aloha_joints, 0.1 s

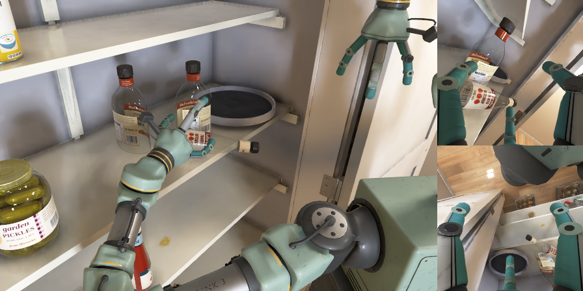R joints 149 5 -92 72 -86 138 113, 312 32 262, 0 0 -100, 0 100 0, 142, tips 0 -82 147, 71 41 147, -71 41 147. L joints 107 115 -95 126 -18 22 -103, 392 420 132, 85 -50 14, -32 -29 90, 122, tips 0 69 146, 60 -35 147, -59 -34 146. Torso joints 471. Camera -354 451 509, 85 -10 -51, -11 -99 2
[1.875, 2.015, -1.651, 2.207, -0.320, 0.391, -1.796, 0.86, 0.000, 0.069, 0.146, 0.060, -0.035, 0.147, -0.059, -0.034, 0.146, 2.599, 0.082, -1.614, 1.258, -1.494, 2.409, 1.977, 1.00, 0.000, -0.082, 0.147, 0.071, 0.041, 0.147, -0.071, 0.041, 0.147, 0.471]

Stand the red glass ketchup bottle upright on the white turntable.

[1.975, 1.975, -1.700, 2.178, -0.364, 0.621, -1.951, 0.80, 0.000, 0.066, 0.146, 0.056, -0.033, 0.147, -0.055, -0.032, 0.146, 2.599, 0.081, -1.614, 1.257, -1.494, 2.410, 1.976, 1.00, 0.000, -0.082, 0.147, 0.071, 0.041, 0.147, -0.071, 0.041, 0.147, 0.471]
